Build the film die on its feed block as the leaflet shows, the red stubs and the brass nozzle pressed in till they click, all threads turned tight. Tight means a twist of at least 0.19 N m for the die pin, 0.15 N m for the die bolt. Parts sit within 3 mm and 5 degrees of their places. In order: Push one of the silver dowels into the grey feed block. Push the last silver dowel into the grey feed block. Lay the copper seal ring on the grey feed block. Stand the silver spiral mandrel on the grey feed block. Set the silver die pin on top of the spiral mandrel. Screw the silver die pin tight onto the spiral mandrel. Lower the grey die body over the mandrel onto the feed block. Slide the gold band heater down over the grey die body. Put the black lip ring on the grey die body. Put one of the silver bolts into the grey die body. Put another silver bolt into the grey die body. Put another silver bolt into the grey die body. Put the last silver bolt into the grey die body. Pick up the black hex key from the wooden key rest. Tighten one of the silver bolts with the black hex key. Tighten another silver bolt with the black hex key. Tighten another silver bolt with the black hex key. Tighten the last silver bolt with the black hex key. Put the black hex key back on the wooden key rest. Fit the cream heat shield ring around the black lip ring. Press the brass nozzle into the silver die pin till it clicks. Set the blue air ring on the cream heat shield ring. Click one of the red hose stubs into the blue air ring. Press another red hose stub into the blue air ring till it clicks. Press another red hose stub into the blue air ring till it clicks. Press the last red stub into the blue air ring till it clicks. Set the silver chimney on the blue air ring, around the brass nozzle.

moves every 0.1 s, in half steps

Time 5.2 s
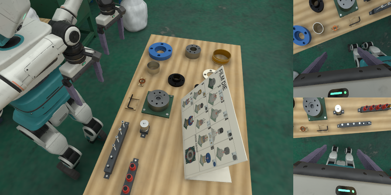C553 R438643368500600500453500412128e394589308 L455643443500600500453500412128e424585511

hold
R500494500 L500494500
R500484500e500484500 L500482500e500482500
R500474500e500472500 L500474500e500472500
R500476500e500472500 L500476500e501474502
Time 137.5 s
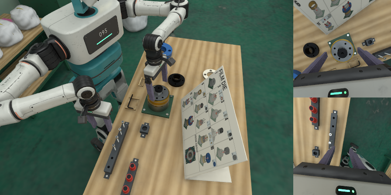C553 R446678345500600500403500526060e375612320 L510674395512599493450500414128e536611466

L502434503
L512442516500494500500
L525456538501482502500
L538478556503472505500
L547500567503466505500
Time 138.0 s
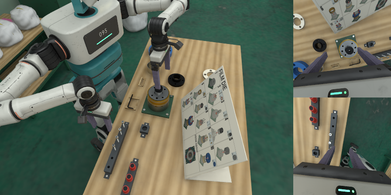C553 R446678345500600500403500526060e375612320 L515662402511599495460500408128e538605474

L549524573503464505500
L549542573501464506500
L547550570502462508500
L548550569502462508500
L547550567501464506500e500524577
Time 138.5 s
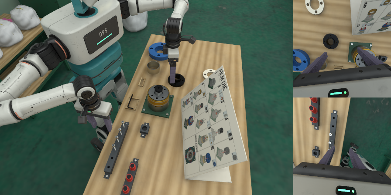C553 R446678345500600500403500526060e375612320 L529674424504600500498500400128e541612495

L546550568500464504500e494518576
L543552565500464504500
L539556558500468504500
L529558541500478504500
L514560520499490503500
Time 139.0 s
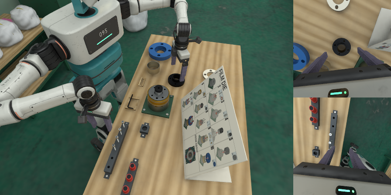C553 R446677345500600500403500526060e375612320 L539689438500600500525500403128e539619513

L503546505
L500522500
hold
hold
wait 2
L500524500
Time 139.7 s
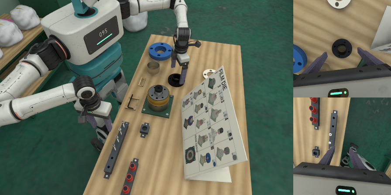C553 R446678345500600500403500526060e375612320 L539693438500600500525500403128e538621513

L501548502
L501558502
L503552501
L500532500
hold
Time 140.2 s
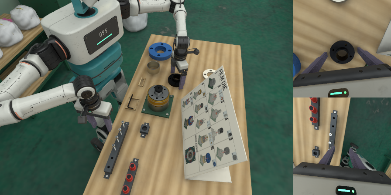C553 R446678345500600500403500526060e375612320 L539706439500600500525500403128e538626513

L500500500
L500500500500500500467
hold
L500500500
hold
hold
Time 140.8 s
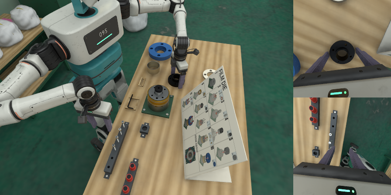C553 R446678345500600500403500526060e375612320 L539706438500600500525500403103e538626513

hold
hold
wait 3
L500476500
L498450497
L490426480499508498500
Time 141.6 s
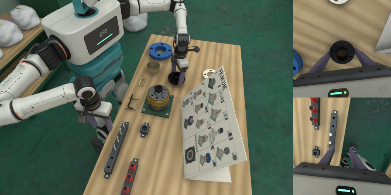C553 R446678345500600500403500526060e375612320 L539702438499600500525500403101e538624513

L479414468499520498500e508464474
L467410452500530500500e512460453
L461412442500534500500e511464440
L458414437500536500500e508466432
L458414437500538500500e504462428
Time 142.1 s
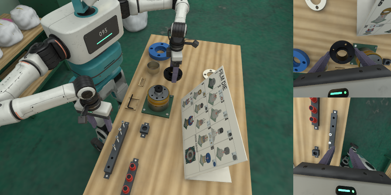C553 R446678345500600500403500526060e375612320 L531679426500600501498501400101e541615500

L453420433500538500500e500462426
L449432426500538500500e494462415
L446446421500538500500e488470409
L444456417498536501500e481478406
L443470420497534499500e477482416
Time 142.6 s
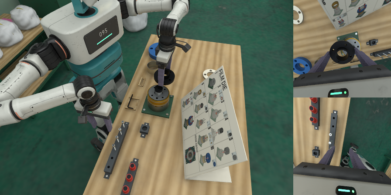C553 R446678345500600500403500526060e375612320 L515662403499600501460501408101e538607476

L451486429497532499500e475488424
L469512456500520500500e485504455
L488532484e497518483
L499530498e503516501
L501514502e503508505
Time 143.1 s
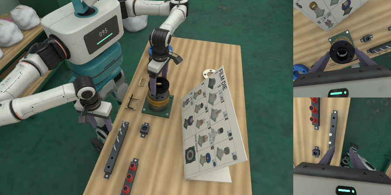C553 R446678345500600500403500526060e375612320 L509667395500600501449501414101e535608464

L500504500e501504502
Le500500500
hold
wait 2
L500502500
L500512500498500501500
